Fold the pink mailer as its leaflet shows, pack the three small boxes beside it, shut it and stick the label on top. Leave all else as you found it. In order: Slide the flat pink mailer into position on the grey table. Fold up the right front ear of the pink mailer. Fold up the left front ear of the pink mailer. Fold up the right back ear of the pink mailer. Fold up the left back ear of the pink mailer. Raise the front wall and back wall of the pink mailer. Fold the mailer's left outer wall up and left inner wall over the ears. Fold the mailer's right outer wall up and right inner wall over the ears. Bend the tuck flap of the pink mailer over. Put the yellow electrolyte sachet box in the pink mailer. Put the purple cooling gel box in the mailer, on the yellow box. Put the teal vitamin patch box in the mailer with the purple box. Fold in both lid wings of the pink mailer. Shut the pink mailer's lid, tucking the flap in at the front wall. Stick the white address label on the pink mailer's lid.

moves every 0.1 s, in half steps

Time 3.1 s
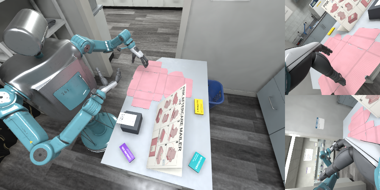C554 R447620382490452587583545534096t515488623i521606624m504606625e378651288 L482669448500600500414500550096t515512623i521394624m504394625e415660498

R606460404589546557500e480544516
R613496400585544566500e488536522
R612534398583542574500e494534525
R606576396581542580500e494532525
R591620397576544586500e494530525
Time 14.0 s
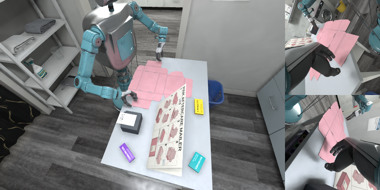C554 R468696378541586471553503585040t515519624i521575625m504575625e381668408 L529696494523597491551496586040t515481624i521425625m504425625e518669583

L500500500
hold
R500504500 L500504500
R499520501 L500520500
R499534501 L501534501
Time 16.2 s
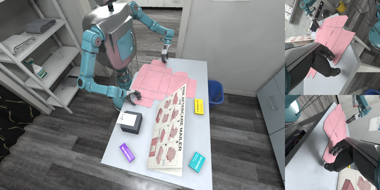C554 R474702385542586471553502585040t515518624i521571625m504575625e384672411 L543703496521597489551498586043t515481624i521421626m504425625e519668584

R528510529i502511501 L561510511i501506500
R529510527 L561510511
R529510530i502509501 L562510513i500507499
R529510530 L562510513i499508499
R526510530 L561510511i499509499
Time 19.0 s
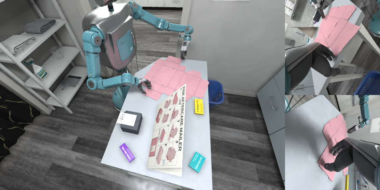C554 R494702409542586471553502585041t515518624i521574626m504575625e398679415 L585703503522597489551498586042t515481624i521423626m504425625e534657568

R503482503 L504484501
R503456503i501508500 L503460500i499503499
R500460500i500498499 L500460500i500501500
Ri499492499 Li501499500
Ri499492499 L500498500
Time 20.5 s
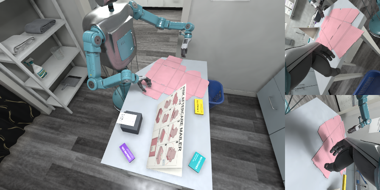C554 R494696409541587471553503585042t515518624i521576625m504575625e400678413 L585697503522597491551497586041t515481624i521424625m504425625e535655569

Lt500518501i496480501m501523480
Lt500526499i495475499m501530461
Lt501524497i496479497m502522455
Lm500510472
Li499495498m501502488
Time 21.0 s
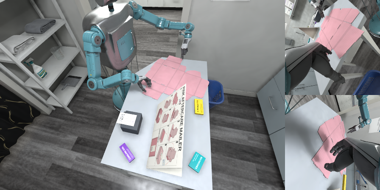C554 R494696409541587471553503585042t515518624i521576625m504575625e400678413 L585697503522597491551497586068t515510624i516396624m506457580e535655569

Lm500500495
hold
hold
hold
Rt500496501i499505502m500495498
Rt500487502i497515502m500482486
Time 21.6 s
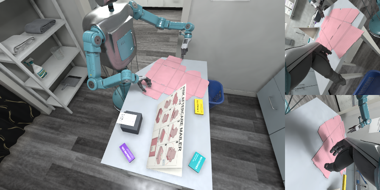C554 R494696409541587471553503585043t515518624i521577625m504574625e400678413 L585697503522597491551497586070t515512623i516397625m506457575e535655569

Rt500477500i495524500m501471468
Rt500474498i495524497m502474459
Rm502486464
hold
hold
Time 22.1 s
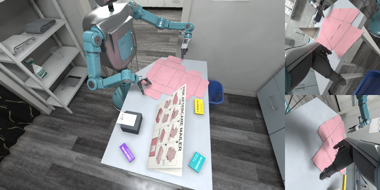C554 R494696409541587471553503585070t515489623i516605624m506543578e400678413 L585697503522597491551497586070t515512623i516397625m506457575e535655569

Rm500500497
hold
hold
hold
Li500497499
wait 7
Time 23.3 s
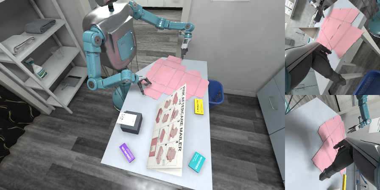C554 R494696409541587471553503585071t515488623i516605624m506543575e400678413 L585697503522597491551497586071t515512623i516395624m506457575e535655569

R491480539517498512500t500507501i499497501 L463484499497502503500t500491502i500503501
R483468577532494522500t500513501i499492501 L425470497494502506500t500485502i500509502
R478494590538492525500t500515500i499488501e525512515 L405474500494502506500t500484499i500512501
R480532583536492523500t500512496i500489501e514520531 L401486498494502506500t500487494i500511500
R486532552524496516500t500511489i500488492 L400496497493502507500t500489488
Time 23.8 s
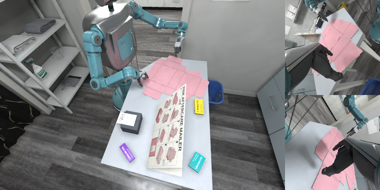C554 R490696427526596496550490586050t515504623i515594625m506543575e404680415 L566692502519597487552502585048t516495623i516408626m506457575e529659580

R495512518t501512484i501488487 L400500497493502507500t500489484i499507491
Rt501509486i501488483 L400506497493502507500t500490487i500511483
Rt500506492i501490488 L401512498494504506500t500495492i500511483
Rt500504496i500497494 L404526498496504507500t500497497i501509489
R500500500t500504498i500497498 L415534498494502508500t501497499i501503496
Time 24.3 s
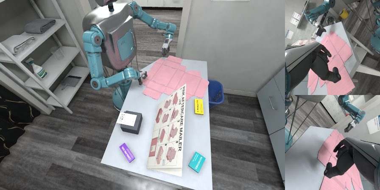C554 R489698430524597500550488586028t516517607i516576608m506543575e404681416 L539695501514597481554509584028t516483606i516423608m506457575e518664591

Rm500500499 L449524499t500498500i500499500
Rt501505499i501495499m500500497 L483508500t500496499i500501499m500500499
Rt500501500i500499500m500500499 L499500499t500499500i500502500
Rt500504500i500496499m500500498 Lt500499500i500504499
R500504500t500498501i500501501m500500502 L500504500t501496500i501507499m500500497
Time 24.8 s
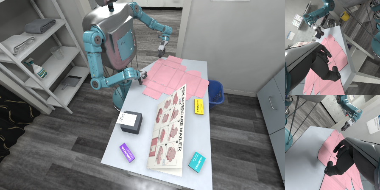C554 R489698430524597500550488586022t516521606i517573607m506544573e404681416 L533697501511597479554512584023t516480606i516426607m506457574e515666593

R499522501 L497522500t500501500i500500501m500500501
R497540503 L496540499i500498501m500500501
R497540503t500499500 L496542499
R499532501 L497532500i500499500
R499526501 L497526500
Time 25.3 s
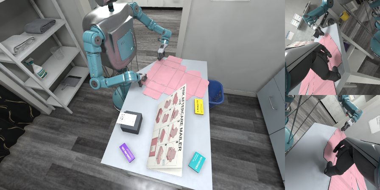C554 R489705430524597500550488586024t516520607i517574608m506544575e402682419 L532705501511597479554512583024t516480606i517426608m506457574e512668593

R500522500 L499522499
R500512500 L500512500
hold
R500506500 Lt501500501
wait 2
R504504504 L501502496t501501501
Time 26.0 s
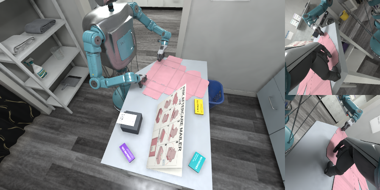C554 R489708430524597499550488586023t516520606i517574608m506544575e401682419 L532708501512597479554512583023t516480606i517426608m506457574e511669593

R508502506 L500502492
R510502510 L497502489
R508502511 L495500489
R504496510t501499502 L495496491
R503492509 L494490494499502501500
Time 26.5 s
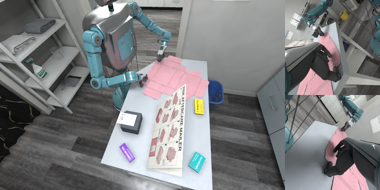C554 R490708432524597499550489586025t516519607i517574608m506544575e403682420 L531708499512597479554511584025t517482607i517426608m506457574e512669591

R503484509504498499500 L494482494494502503500
R501476507507498496500t500501499 L494476494491502505500
R504472507510498493500t500503498 L494474494491502505500t500497499
R505474509510498493500 L493474493490502504500t499497498
R505474511510498493500t500504498e507504507 L492474491489504505500t499496498
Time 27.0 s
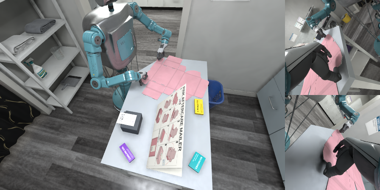C554 R491702433527596505548482586027t518516608i517574608m506544575e403682419 L530702498508596473555518582027t517483608i517426608m506457574e512669592

R504476513511496495500t500505498 L492476491489504508500
R504482510511496495500t500505497 L495482491490502507500t500495498
R503486506507498496500 L499488496494502506500
R496496493t500505498 L505496509499500501500
R490506481499500501500 L512504519501500499500t501497499
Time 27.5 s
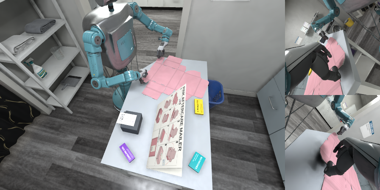C554 R491698434531594511546475585022t517521605i517574608m506544575e403682419 L530698497504594467555525580022t517479605i517426608m506457574e512668593

R492506483t500500501 L511504514503500497500t500500501
R496500493499500501500t499498502 Lt500502501
L501500501
hold
Rt500499500
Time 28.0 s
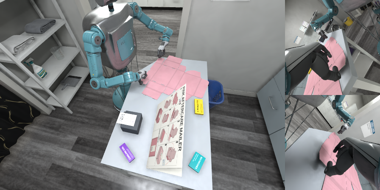C554 R490698432530595510546476585023t516520607i517574608m506544575e403681418 L531698499505595469555524580023t517480606i517426608m506457574e512667594

hold
R499500499499502501500 L513502482499498493500
R497500497494502503500 L536508448499496479500
R497500497491502505500 L548516429501496469500
R497500497491502505500 L545526432499496467500
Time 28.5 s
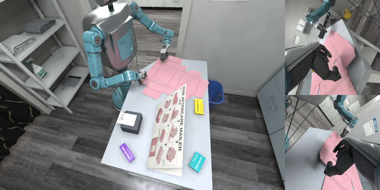C554 R489698431528596506548481586024t517520606i517574608m506544575e403681418 L538700490518593469557516581024t517480606i517426608m506457574e515670586

R496498499491504505500 L532534453498496477500
R494498497491504505500 L515538480499498490500
R497512497493502504500 L504532496
R501538501 L500516500
R501548504 L499508501
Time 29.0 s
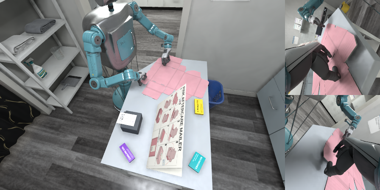C554 R488703431524597499550488586024t517520606i517574608m506544575e402681417 L543707484528591468557511582023t516480606i517426608m506457574e515673580

R501538501 Lt500501501
R501524501
R503516503
R506510506
R507504510
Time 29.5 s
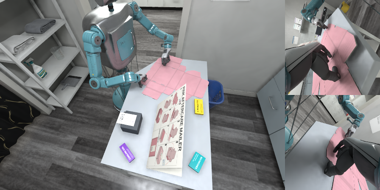C554 R489708431524597499550488586024t516520606i517574608m506544575e401682419 L543707484528591468557511582023t516480606i517426608m506457574e515673580

R508502511e510508510 Lt501502502
R504496510
R503488509
R503478506506498497500
R503474506509498495500
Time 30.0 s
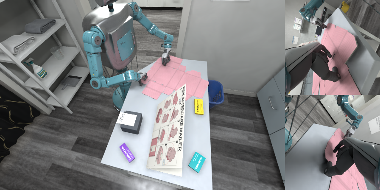C554 R489705434525597502549486586025t517519607i517574608m506544575e402683420 L543707484528591468557511582024t516481606i517426608m506457574e515673580

R504474504510498493500 Lt502501501
R506474506510498493500
R507474507510498493500t499501500
R506478506509498495500
R501484501507498496500
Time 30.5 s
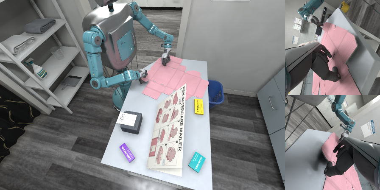C554 R491699435530595510547476585024t517519607i517574608m506544575e403682420 L543707484528591468557511582024t516481606i517426608m506457574e515673580

R496494490
R491508479497500503500
R491522479491502505500 Lt503500501
R495534486490502507500
R499536496491502505500
